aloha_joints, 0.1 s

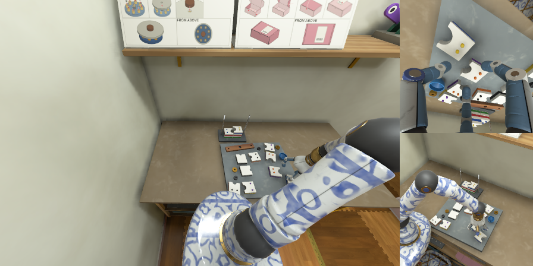R joints 61 31 7 112 9 37 -149, 341 -328 101, 14 9 -99, 4 100 9, 62, tips 0 -39 146, 34 19 146, -33 19 146. Torso joints 576. Base. Camera 18 152 777, 66 1 -75, 1 -100 0
[1.059, 0.544, 0.127, 1.957, 0.161, 0.641, -2.608, 0.43, 0.000, -0.039, 0.146, 0.034, 0.019, 0.146, -0.033, 0.019, 0.146, 0.576, 0.000, 0.000, 0.000]

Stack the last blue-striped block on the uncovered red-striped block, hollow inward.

[1.158, 0.594, 0.157, 1.946, 0.131, 0.623, -2.786, 0.43, 0.000, -0.039, 0.146, 0.034, 0.019, 0.146, -0.034, 0.019, 0.146, 0.576, 0.000, 0.000, 0.000]
